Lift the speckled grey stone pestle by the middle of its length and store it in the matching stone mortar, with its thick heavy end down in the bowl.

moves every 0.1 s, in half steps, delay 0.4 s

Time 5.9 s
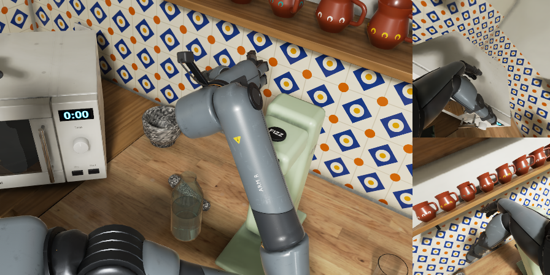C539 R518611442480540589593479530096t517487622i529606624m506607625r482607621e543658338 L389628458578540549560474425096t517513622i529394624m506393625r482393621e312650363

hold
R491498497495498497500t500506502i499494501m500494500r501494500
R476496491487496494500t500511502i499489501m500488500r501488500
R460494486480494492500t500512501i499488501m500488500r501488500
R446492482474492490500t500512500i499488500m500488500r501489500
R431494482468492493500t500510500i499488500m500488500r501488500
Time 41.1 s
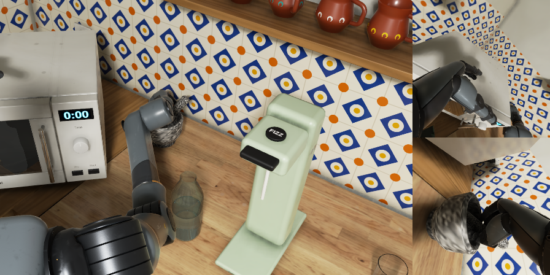C539 R486704523548573548447481582019t517528623i525565624m506562624r486562621e482679393 L389629459578540549560474425096t517513622i529394624m506393625r482393621e312650363

hold
hold
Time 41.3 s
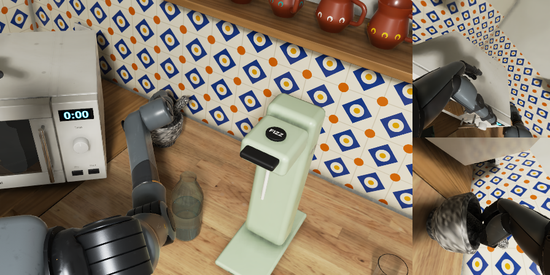C539 R486704523548573548447481582019t517528623i525565624m506562624r486562621e482679393 L389629459578540549560474425096t517513622i529394624m506393625r482393621e312650363

hold
R499500498
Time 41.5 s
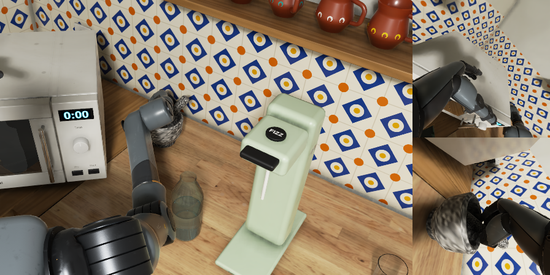C539 R486704523548573548447481582019t517528623i525565624m506562624r486562621e482679393 L389629459578540549560474425096t517513622i529394624m506393625r482393621e312650363

R499504498
R499508498
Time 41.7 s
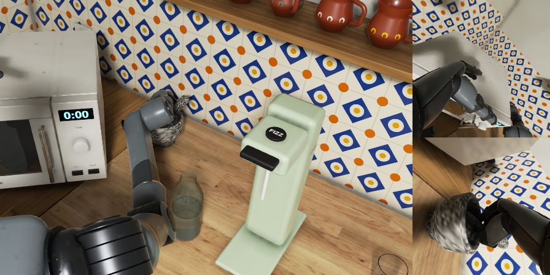C539 R486704523548573548447481582019t517528623i525565624m506562624r486562621e483679393 L389629459578540549560474425096t517513622i529394624m506393625r482393621e312650363

R499510498
R499510498
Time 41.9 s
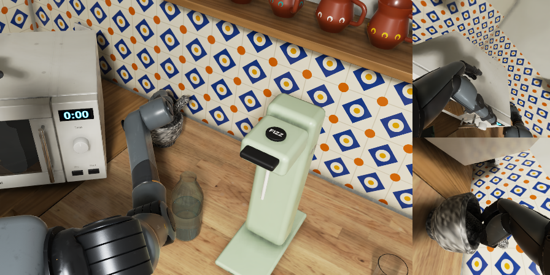C539 R486704523548573548447481582019t517528623i525565624m506562624r486562621e483679393 L389629459578540549560474425096t517513622i529394624m506393625r482393621e312650363

R499508498
R499508498
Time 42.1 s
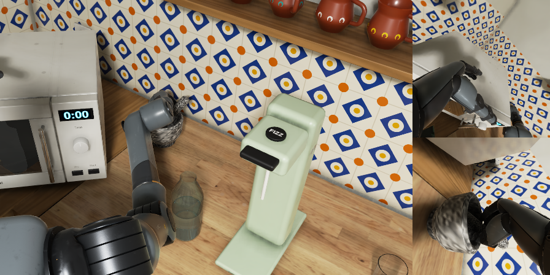C539 R486705523548573548447481582019t517528623i525565624m506562624r486562621e482679393 L389629459578540549560474425096t517513622i529394624m506393625r482393621e312650363

R499508498
R499496498
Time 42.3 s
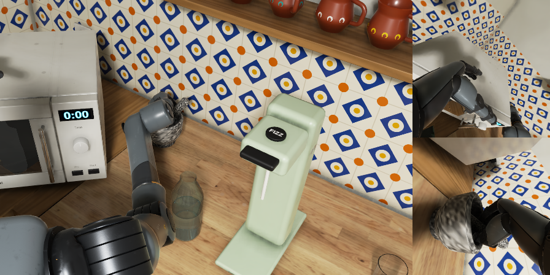C539 R486706523548573548447481582019t517528623i525565624m506562624r486562621e482679393 L389629459578540549560474425096t517513622i529394624m506393625r482393621e312650363

hold
hold
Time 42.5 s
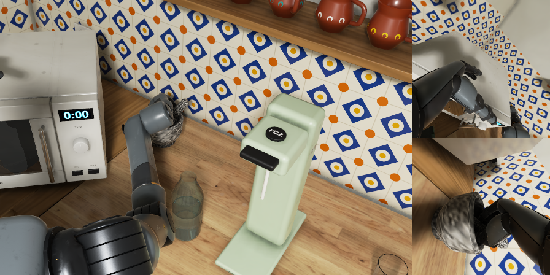C539 R486707523548573548447480582019t517528623i525565624m506562624r486562621e482679393 L389629459578540549560474425096t517513622i529394624m506393625r482393621e312650363

hold
hold
